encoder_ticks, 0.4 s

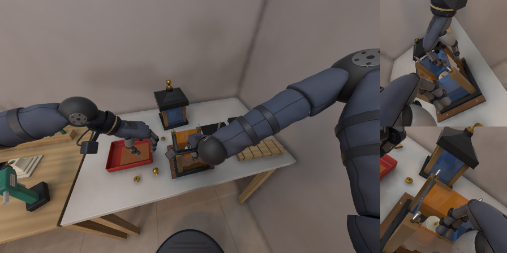R joints 112 19 -121 131 46 -69 117, 429 -11 140, 7 6 -100, 98 17 8, 26, tips 14 26 124, 24 67 125, 6 67 125, -10 40 63, -22 40 56. L joints 102 69 -99 130 100 -52 -9, 402 163 202, 0 0 -100, -38 93 0, 34, tips 15 -22 124, 24 -71 126, 6 -71 126, -10 -40 66, -21 -39 60. Torso joints 696. Base. Head 0 45. Camera 132 0 590, 71 0 -70, 0 -100 0
3320,2265,669,3537,2572,1265,3381,26,14,26,124,24,67,125,6,67,125,-10,40,63,-22,40,56,3212,2829,917,3524,3183,1456,1946,34,15,-22,124,24,-71,126,6,-71,126,-10,-40,66,-21,-39,60,696,0,0,2048,2049,2558

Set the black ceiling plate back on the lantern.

3401,2288,713,3546,2680,1281,3330,25,15,26,124,24,67,125,6,68,125,-10,41,66,-22,40,58,3212,2829,918,3523,3184,1455,1946,34,15,-22,124,24,-71,126,6,-71,126,-10,-40,66,-21,-39,60,696,0,0,2048,2049,2558
